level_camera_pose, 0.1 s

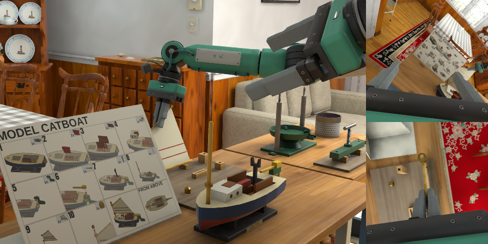R -67 349 1485, -22 94 -26, -76 0 64, 5. L 111 77 668, -75 43 51, 33 -42 84, 110. Camera 527, 0 23 97, 100 -2 0
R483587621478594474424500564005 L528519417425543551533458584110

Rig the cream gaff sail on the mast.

R483585621478594474424500564000
